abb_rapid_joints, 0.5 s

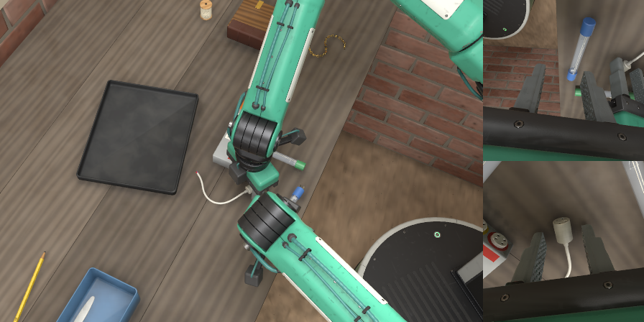R joints -50 130 22 113 104 -49 34, 510 -371 22, 0 1 -100, -14 99 1, 40. L joints 92 -11 -96 64 119 -80 101, 507 -239 104, -37 -21 -91, 50 -87 0, 40. Torso joints 552. Camera 788 54 1072, -24 -41 -88, -90 43 5
T_ROB_R: MoveAbsJ [-49.7,130.1,21.9,112.9,103.9,-49.4,34.2], vmax, fine, tool0;
T_ROB_R: g_MoveTo 40.1;
T_ROB_L: MoveAbsJ [92.0,-10.7,-95.5,63.8,118.8,-80.0,101.0], vmax, fine, tool0;
T_ROB_L: g_MoveTo 39.7;
Set_torso [551.6];

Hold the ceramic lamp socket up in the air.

T_ROB_R: MoveAbsJ [-50.9,130.3,22.0,112.6,103.4,-48.5,34.0], vmax, fine, tool0;
T_ROB_R: g_MoveTo 0.2;
